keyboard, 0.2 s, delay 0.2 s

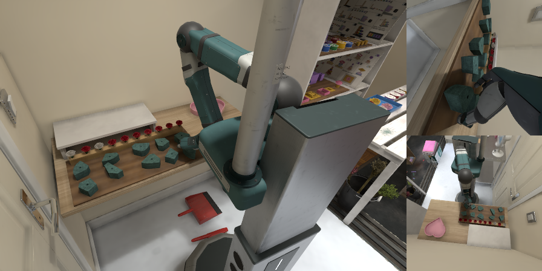R -27 679 783, 1 73 68, -100 0 1, 51, tips 16 2 124, 15 92 125, 6 44 74. Base. Camera 734, 3 61 79, 100 -6 0

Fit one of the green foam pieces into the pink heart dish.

> x1
